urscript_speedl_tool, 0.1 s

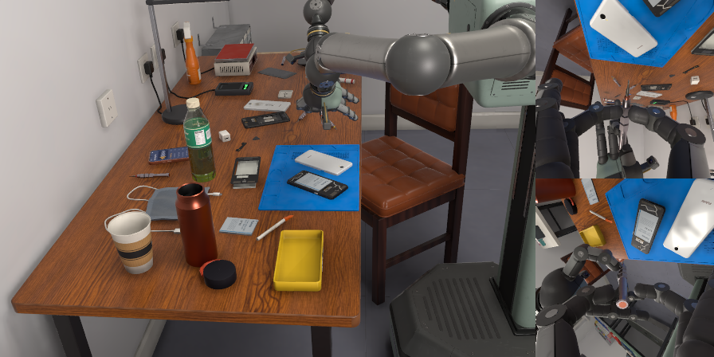R 93 552 1395, -4 71 -70, 35 66 66, 22, tips 0 -21 129, 23 103 129, 0 19 131, -23 103 129. L 90 585 1359, 2 71 71, -100 -1 4, 5, tips 0 13 129, 23 -82 144, 0 -10 131, -23 -87 141. Base. Camera 770, -4 49 87, 100 8 0

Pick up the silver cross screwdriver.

speedl(in_tool([0.001, 0.001, 0.071, 0.00, 0.00, 0.00]), a=5) # right
rq_move(210) # right
set_thumb([0.000, 0.000, 0.000]) # right
set_index([0.000, 0.000, 0.000]) # right
set_middle([0.000, 0.000, 0.000]) # right
set_ring([0.000, 0.000, 0.000]) # right
speedl(in_tool([0.000, 0.000, 0.000, 0.00, 0.00, 0.00]), a=5) # left
rq_move(255) # left
set_thumb([0.000, 0.000, 0.000]) # left
set_index([0.000, 0.000, 0.000]) # left
set_middle([0.000, 0.000, 0.000]) # left
set_ring([0.000, 0.000, 0.000]) # left
set_base([0.000, 0.000, 0.00])
